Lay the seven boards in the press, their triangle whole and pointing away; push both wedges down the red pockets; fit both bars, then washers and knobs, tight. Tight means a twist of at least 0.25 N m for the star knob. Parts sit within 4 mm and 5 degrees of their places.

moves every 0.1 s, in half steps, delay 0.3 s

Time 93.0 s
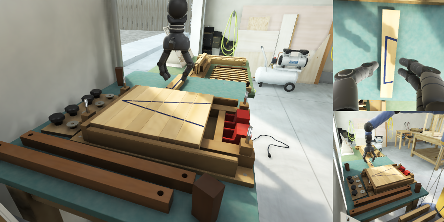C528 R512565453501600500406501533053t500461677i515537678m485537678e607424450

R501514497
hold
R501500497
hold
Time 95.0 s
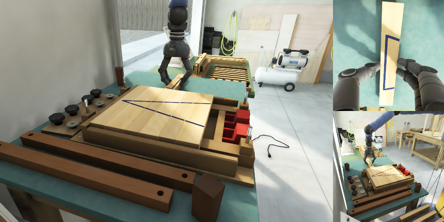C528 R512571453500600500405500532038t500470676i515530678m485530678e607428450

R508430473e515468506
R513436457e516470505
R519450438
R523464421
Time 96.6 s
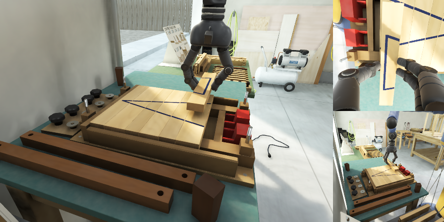C528 R533550387500600500405500532038t500470676i515530678m485530678e609418451

R524508423
R517512443
R511512462
R507512480
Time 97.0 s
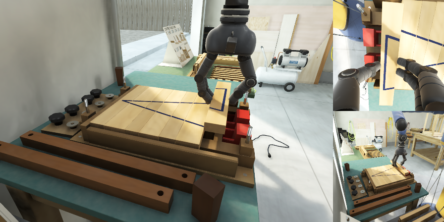C528 R539551367500600500405500532038t500470676i515530678m485530678e597422447

R504510491e499506498
R501506497
R499500498
hold
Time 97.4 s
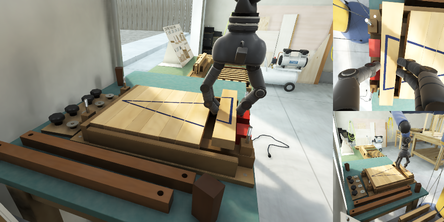C528 R542555358500600500405500532038t500470676i515530678m485530678e592426444

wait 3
R503502496
R503508496501498502500
R503512496
R501514497
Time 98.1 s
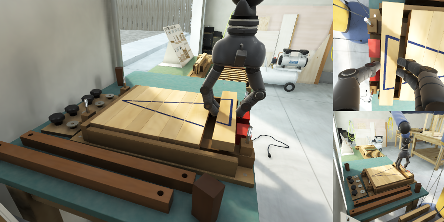C528 R542556358500600499405500532038t500470676i515530678m485530678e591426444

R501514497
R501510497
hold
hold
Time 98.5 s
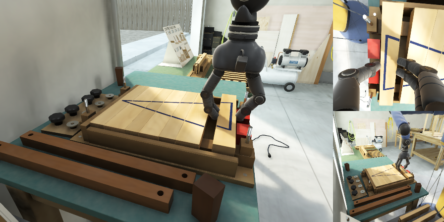C528 R542559358499600500405500531038t500470676i515530678m485530678e591429444

hold
R501498497
hold
hold
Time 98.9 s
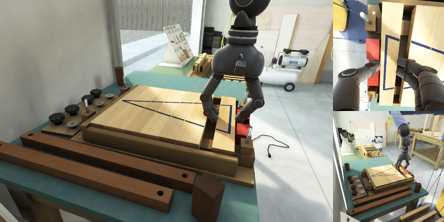C528 R542561358499600500405499531038t500470676i515530678m485530678e591430444

Rt500511497i500491498m500491498
R501500497t500500499i500499500m500499500
Rt500499500i500501500m500501500
Rt500498500i500503500m500503500
hold
Rt500499500
Ri500502500m500502500
R501498497502500499500m500503500
R501492497505500509500i500503500
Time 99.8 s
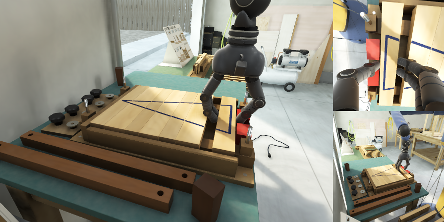C528 R542561358499600500405499531043t500467676i515532678m485532677e591430444

R501480497510500527500
R493476499509500529500i500501500m500500501
R477486503504500516500i500499500m500499500e515492506
R465496507e499492498
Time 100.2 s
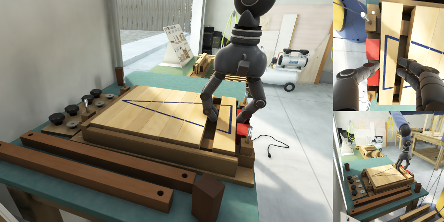C528 R542560358496600501405496531045t500466676i515533678m485533677e592430444

R464498508
R476498506
hold
R497498499t500504499
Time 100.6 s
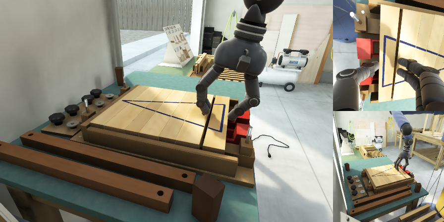C528 R537557360483598505406483530045t500466676i515534678m485533677e594429445

Rt500506499
hold
Rt500507499
hold
